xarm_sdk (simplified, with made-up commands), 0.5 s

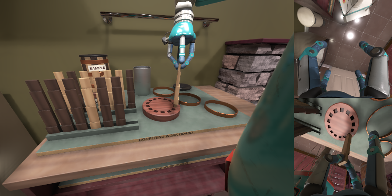R 310 -408 206, -16 22 -96, -86 -50 3, 2, tips 0 -6 122, 82 0 120, 0 9 122, -82 0 120. L 313 360 282, 1 -1 -100, -89 -46 0, 102, tips 0 58 123, 58 0 123, 0 -58 123, -58 0 123. Base. Head -46 26. Camera 140 -66 255, 62 -65 -43, -72 -69 0
right.set_servo_cartesian([309.9, -407.6, 205.9, 178.2, 15.6, -60.2])
right.set_gripper_position(11)
right.move_thumb(0.0, -6.1, 121.8)
right.move_index(81.6, 0.0, 119.6)
right.move_middle(0.0, 8.9, 122.2)
right.move_ring(-81.6, 0.0, 119.6)
left.set_servo_cartesian([313.1, 359.8, 281.7, -179.9, -0.7, -62.6])
left.set_gripper_position(687)
left.move_thumb(0.0, 57.7, 122.9)
left.move_index(57.6, 0.0, 123.2)
left.move_middle(0.0, -57.6, 123.3)
left.move_ring(-57.6, 0.0, 123.2)
base.move(0.0, 0.0, 0.0)
head.move(-46.2, 25.7)

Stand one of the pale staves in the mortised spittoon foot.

right.set_servo_cartesian([308.9, -407.5, 194.8, 178.1, 15.6, -60.2])
right.set_gripper_position(0)
right.move_thumb(0.0, 13.9, 107.5)
right.move_index(82.6, 0.0, 118.6)
right.move_middle(0.0, -21.0, 98.4)
right.move_ring(-82.6, 0.0, 118.6)
left.set_servo_cartesian([313.2, 359.3, 281.6, -179.9, -0.7, -62.6])
left.set_gripper_position(689)
left.move_thumb(0.0, 57.8, 122.6)
left.move_index(58.0, 0.0, 123.9)
left.move_middle(0.0, -58.0, 123.9)
left.move_ring(-58.0, 0.0, 123.9)
